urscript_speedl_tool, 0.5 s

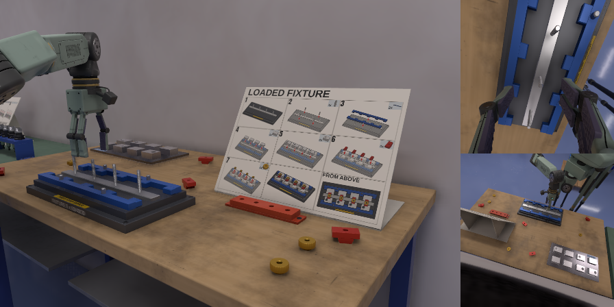R -353 179 900, 0 100 0, -40 0 -91, 72. Base. Camera 1164, 0 22 98, 100 2 0

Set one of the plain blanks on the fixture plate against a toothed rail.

speedl(in_tool([-0.101, -0.241, 0.015, 0.00, 0.00, -0.80]), a=5)
rq_move(98)
set_base([0.000, 0.000, 0.000])
